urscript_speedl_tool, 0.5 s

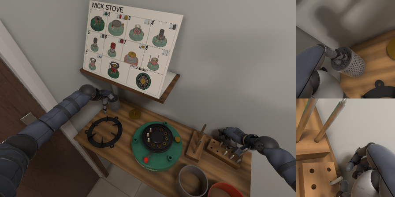R 394 692 353, -3 100 9, -29 -10 95, 8, tips 18 30 107, 18 64 108, 6 43 74, -10 40 66, -21 39 60. L -237 638 565, 0 100 0, -22 0 -98, 94, tips 15 8 124, 24 -102 126, 6 -102 126, -10 -40 66, -22 -39 60. Base. Camera 770, 0 72 69, 100 0 0

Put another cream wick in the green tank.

speedl(in_tool([0.000, -0.001, 0.014, 0.00, 0.00, 0.02]), a=5) # right
rq_move(241) # right
set_thumb([0.000, 0.007, -0.003]) # right
set_index([0.000, -0.004, -0.002]) # right
set_middle([0.000, 0.002, -0.003]) # right
set_ring([0.000, 0.000, 0.000]) # right
set_little([0.000, 0.000, -0.002]) # right
speedl(in_tool([0.000, 0.000, 0.000, 0.00, 0.00, 0.00]), a=5) # left
rq_move(5) # left
set_thumb([0.000, 0.000, 0.000]) # left
set_index([0.000, 0.000, 0.000]) # left
set_middle([0.000, 0.000, 0.000]) # left
set_ring([0.000, 0.000, 0.000]) # left
set_little([0.000, 0.000, 0.000]) # left
set_base([0.000, 0.000, 0.000])
